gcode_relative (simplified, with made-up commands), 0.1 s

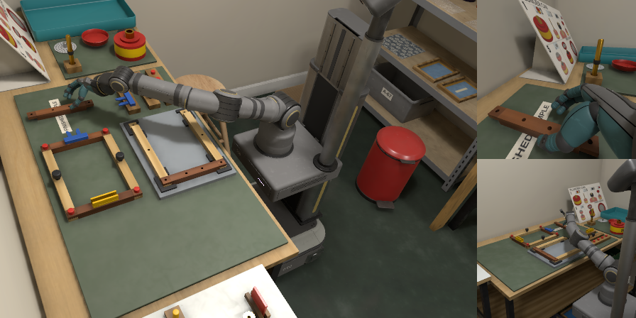R 684 -292 51, 71 -3 -71, -5 -100 0, 44, tips 12 11 104, 20 68 105, 5 68 105. Base. Camera 883 878 985, -43 -56 -71, -86 50 13

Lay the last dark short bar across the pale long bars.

G91 G1 X-2.9 Y0.6 Z-3.0 A0.0 B0.0 C0.5 S33.6
